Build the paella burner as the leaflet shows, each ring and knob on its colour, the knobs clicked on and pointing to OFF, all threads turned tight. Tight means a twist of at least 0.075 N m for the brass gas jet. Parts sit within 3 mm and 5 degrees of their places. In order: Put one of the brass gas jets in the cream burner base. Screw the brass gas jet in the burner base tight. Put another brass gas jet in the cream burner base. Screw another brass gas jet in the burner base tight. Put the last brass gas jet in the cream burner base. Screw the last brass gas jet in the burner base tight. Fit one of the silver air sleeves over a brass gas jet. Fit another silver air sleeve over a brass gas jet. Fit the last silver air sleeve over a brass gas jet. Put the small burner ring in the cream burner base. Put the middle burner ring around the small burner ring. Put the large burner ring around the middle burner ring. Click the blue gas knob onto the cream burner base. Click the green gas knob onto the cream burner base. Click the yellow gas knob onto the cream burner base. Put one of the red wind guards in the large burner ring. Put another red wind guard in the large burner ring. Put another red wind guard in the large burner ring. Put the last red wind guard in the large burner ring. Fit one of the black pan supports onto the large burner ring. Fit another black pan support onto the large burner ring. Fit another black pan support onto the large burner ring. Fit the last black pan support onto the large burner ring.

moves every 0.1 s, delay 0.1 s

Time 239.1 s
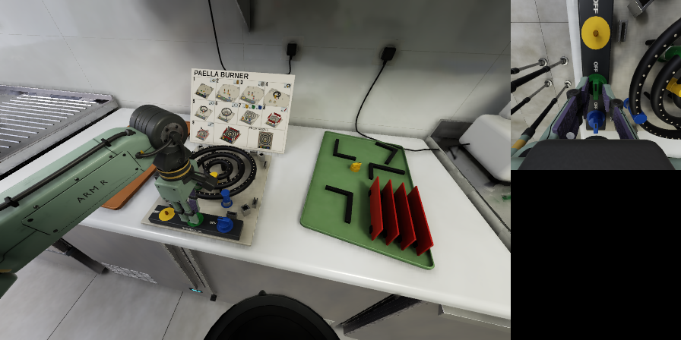C544 R460605321500600500522500597022e416561244 E511543

R500487500
R502487501500501500504
R510490504500506500500e502492509
R520495509500512500500e501494518
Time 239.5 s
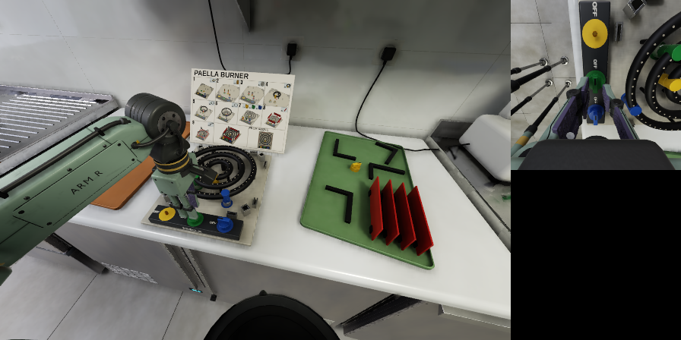C544 R461599321500600501524500597025e416559245 E511543

R534498515500520500500e502496534
R547500521500527500500e505497550
R555500524500532500500e510497559
R558500526500534499500e516498563
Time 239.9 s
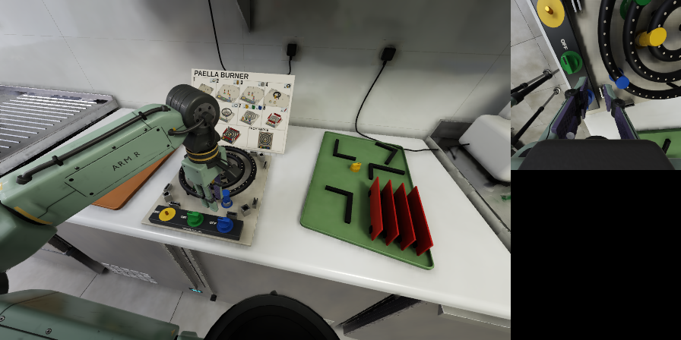C544 R477599328500600501554500584026e418557259 E511543

R561500526500535499500
R561500526500535500500
R562500527500536500500
R559501527501535499500e538502557
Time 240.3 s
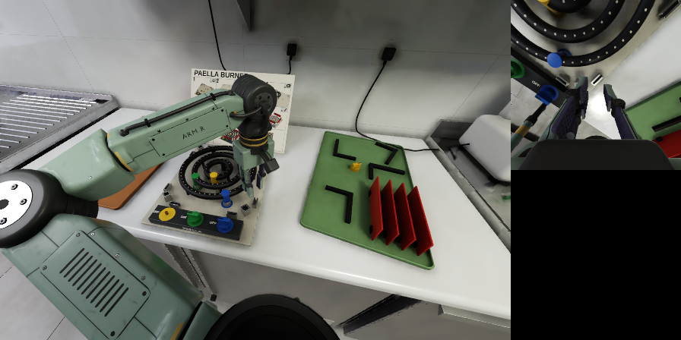C544 R504599339500600500589501545026e428555287 E511543

R560501527501535499500e541502552
R559500526501535499500e546502548
R561500527501536499500e551504546
R561500527501535499500e553505541
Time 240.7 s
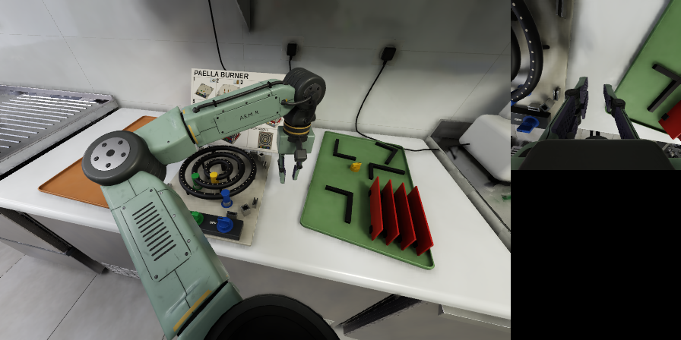C544 R530598350500600500600500494026e447556311 E511543

R560500527501535499500e556505536
R559501527501535500500e557505530
R559504527501535500500e559506525
R560507527501535499500e561507521
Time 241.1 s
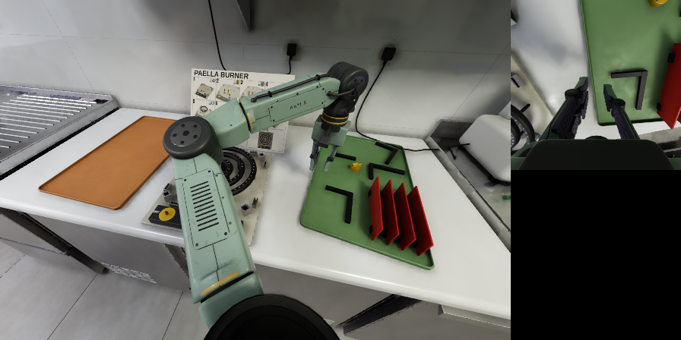C544 R556599361500600499583500444026e471558327 E511543

R559512527501534499500e561509516
R559515527501534499500e563509511
R553513525501531499500
R546509522501528499500
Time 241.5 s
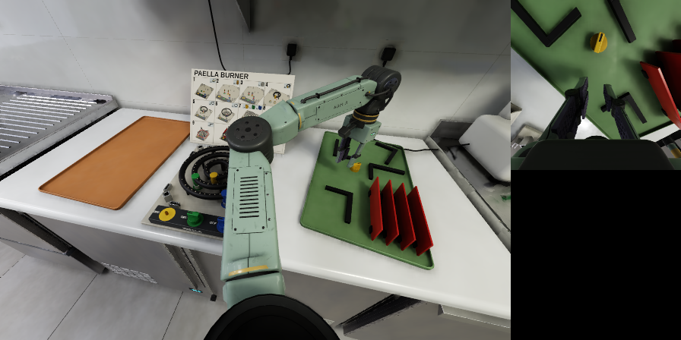C544 R582604372500600498545498411026e499561334 E511543

R533505516502520499500
R519502510502512500500
R507500506
R501500503501501499500
